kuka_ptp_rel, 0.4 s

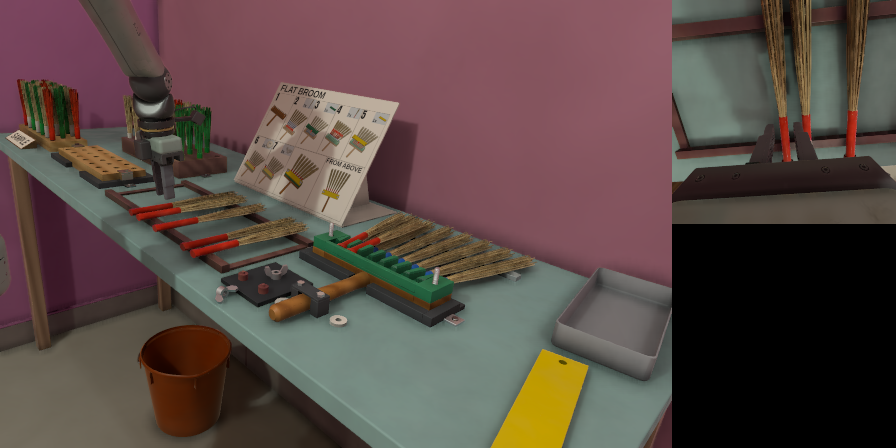R joints -56 40 13 97 -17 40 40, 288 506 56, 7 5 -100, 61 -79 0, 25. Torso joints 534. Camera 513 -521 373, 13 93 -34, 99 -11 8

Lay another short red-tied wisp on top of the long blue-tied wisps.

PTP_REL {A1 -0.44, A2 2.73, A3 -0.85, A4 -0.15, A5 -0.69, A6 -2.59, A7 0.44}
